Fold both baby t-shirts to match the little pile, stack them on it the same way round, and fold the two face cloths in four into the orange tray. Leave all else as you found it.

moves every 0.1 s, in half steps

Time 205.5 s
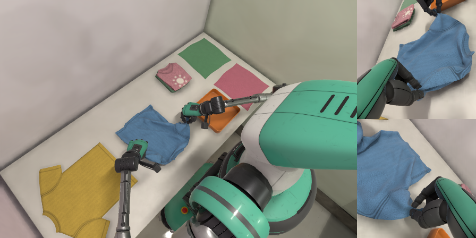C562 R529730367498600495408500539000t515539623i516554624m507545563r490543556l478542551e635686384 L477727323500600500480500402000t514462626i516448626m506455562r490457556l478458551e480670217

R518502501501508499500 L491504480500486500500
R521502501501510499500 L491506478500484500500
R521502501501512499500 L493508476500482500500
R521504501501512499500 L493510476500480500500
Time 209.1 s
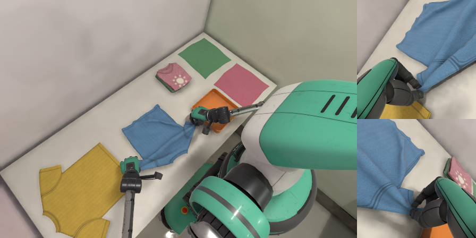C562 R540740370501600499422501562000t515539623i517554624m507545563r490543556l478542551e642688378 L470740310500600500523500403000t513462625i516448626m506455562r490457556l478458551e483661208

R489510506 L497510509
R490510504 L496508507
R492508503 L496506507
R494504503 L497504506
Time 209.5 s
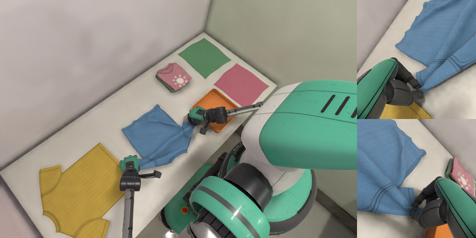C562 R538742371501600499422501562000t515539623i517554624m507545563r490543556l478542551e640689378 L469742312500600500523500403000t513462625i516448626m506455562r490457556l478458551e483665209

R497502503
L500502500
hold
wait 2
Rt503516494i503485494
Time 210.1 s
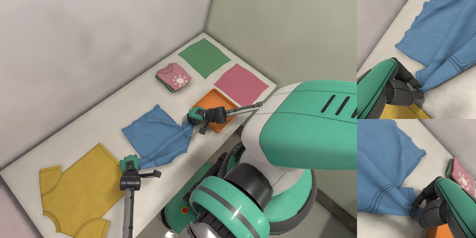C562 R537742371500600499422501562000t515539623i517554624m507545563r490543556l478542551e640689378 L469742312500600500523500403000t513462625i516448626m506455562r490457556l478458551e483666209

Rt502504498i501496498m500500502r500499502l501499501 Lt503489496i502508497m500501503r500501502l500501501
Rt500481502i498519502m500500504r500498506l501499503 Lt502515500i499482501m500502507r500502507l500501503
Rt499466501i496533501m500498508l501498507 Lt502527500i498466500m500500508r500502506l501503506
Rt500465501i498530502m500499506r500499508 Lt501537499i498466500m500499507l501502507
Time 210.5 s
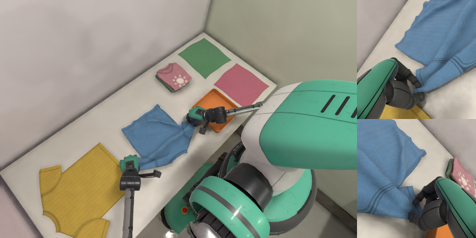C562 R537742371500600499422501562017t515525625i516570626m507544567r490541560l479541554e640689378 L469742312500600500523500403011t515472626i516434627m506457568r490459561l478460554e483666209

Ri499521499m500500506r500499505l500499504 Lt500526498i499474498m500500505r500500502
Rt500491499m500500504r500499503l500499503 Lt499513498m500501504r500500502
Rr500500501l500500501 Li500495499r500500502
Rr500500501l500500501 Lt500501500i500499500m500500501r500500502l500500501
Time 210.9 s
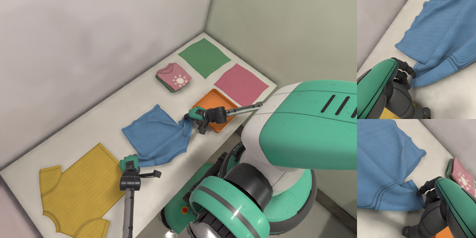C562 R537742371501600499422501562049t515503624i515590625m507543574r490540566l478539559e640689378 L469743312500600500523500403049t515497624i515409625m506457574r490460564l479461559e483666209

Lr500500502
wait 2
R500498500 L500496500
R500484500 L500486500
R499468499 L499474499
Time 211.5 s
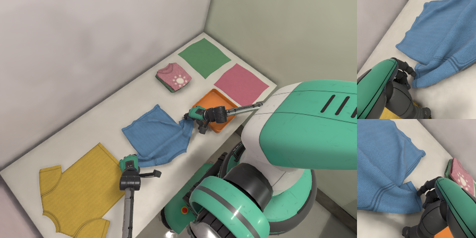C562 R537740371500600500422501562050t515503624i515591625m507543574r490540566l478539559e640689378 L469741312500600500523500403050t515498624i515409625m506457574r490460566l479461560e483665209

R499456499e495490514 L500462500
R499452496500498500500 L500456500
R497456492500486500500 L500458508500504500500
R494462483500474500500 L500464517500508500500
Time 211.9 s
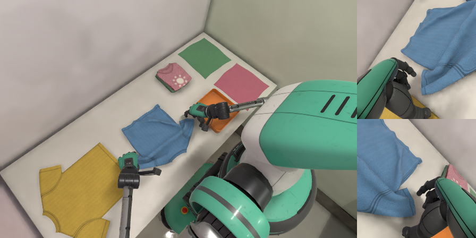C562 R537731370500600500418500557050t515503624i515591625m507543574r490540566l478539559e639687381 L469733313500600500522500402050t515498624i515409625m506457574r490460566l479461560e482660208

R493468476500468500500 L502466532500512500500
R490470470500466500500 L504468545500512500500
R487474462500466500500 L504470559500512500500
R485478458500466500500 L507474568500512500500
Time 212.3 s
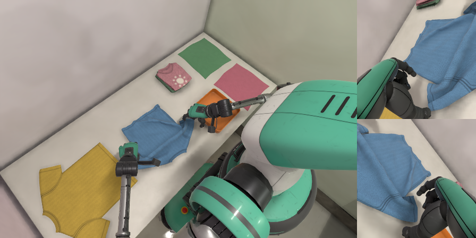C562 R535726363500600501407500536050t515503624i515591625m507543574r490540566l478539559e638684384 L469726323500600500514500401050t515498624i515409625m506457574r490460566l479461560e480667214

R484482454500466500500 L507476573500512500500
R482482452499466501500 L507480573500512500500
R481486454497466500500 L506482572501510501500
R482490458500466500500 L505486569501510501500
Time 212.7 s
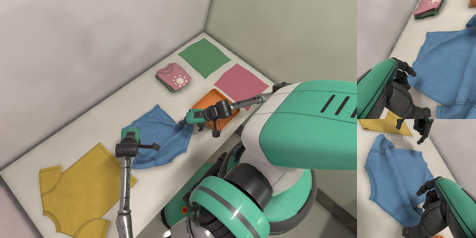C562 R532723354500600500401500513050t515503624i515591625m507543574r490540566l478539559e634685385 L470723337500600500506500400050t515498624i515409625m506457574r490460566l479461560e479678228

R481494462500466500500 L507492562501512501500
R480496466499466501500 L507496556500512500500
R477498472497468500500 L507500551500512500500
R477502472499468499500 L505500549501510501500
